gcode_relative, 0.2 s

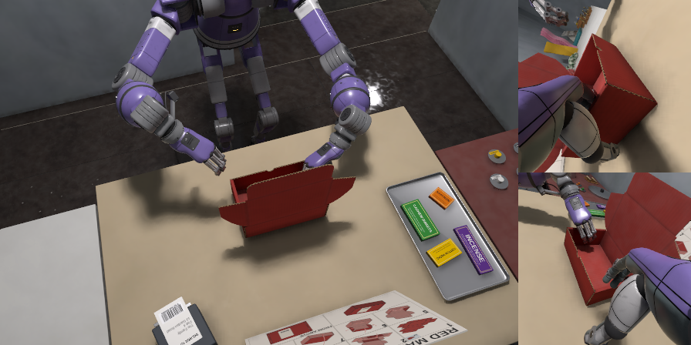R 615 -216 963, -13 12 -98, 69 72 0, 75, tips 15 1 124, 21 91 125, 4 91 125, -13 92 122. L 718 83 844, 47 -10 -88, -3 99 -13, 43, tips 14 -19 124, 21 -76 126, 4 -77 125, -13 -78 121. Base. Camera 1242 -225 1889, -50 12 -86, 27 96 -2

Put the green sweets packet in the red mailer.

T2 G91 G1 X-9.5 Y2.9 Z22.5 A0.0 B0.0 C0.0 S44.8
